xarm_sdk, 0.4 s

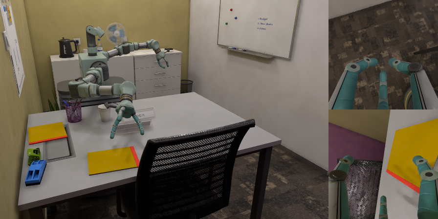R 34 -904 124, -27 -82 -51, 33 42 -84, 142, tips 0 -81 147, 70 41 147, -70 41 147. L 741 376 111, 48 -14 -87, 17 -95 25, 30, tips 0 23 147, 20 -11 147, -20 -12 147. Base. Camera -186 -1958 625, 34 87 -36, 93 -36 0
right.set_servo_cartesian([34.0, -904.0, 123.5, -121.3, 8.9, 156.4])
right.set_gripper_position(850)
right.move_thumb(0.0, -81.0, 147.0)
right.move_index(70.0, 40.5, 146.7)
right.move_middle(-69.9, 40.6, 147.0)
left.set_servo_cartesian([741.2, 376.4, 110.8, 164.2, -25.6, 17.2])
left.set_gripper_position(178)
left.move_thumb(0.0, 22.8, 146.8)
left.move_index(19.7, -11.5, 146.5)
left.move_middle(-19.9, -11.6, 146.8)
base.move(0.0, 0.0, 0.0)

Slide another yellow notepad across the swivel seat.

right.set_servo_cartesian([-59.9, -970.6, 113.9, -118.0, 3.3, 146.0])
right.move_thumb(0.0, -80.2, 147.3)
right.move_index(70.0, 40.4, 146.7)
right.move_middle(-69.9, 40.3, 147.2)
left.set_servo_cartesian([741.1, 376.6, 109.4, 164.1, -25.5, 17.3])
left.set_gripper_position(179)
left.move_thumb(0.0, 23.0, 146.8)
left.move_index(19.9, -11.7, 146.7)
left.move_middle(-20.1, -10.6, 146.8)
base.move(0.0, 0.1, 0.0)
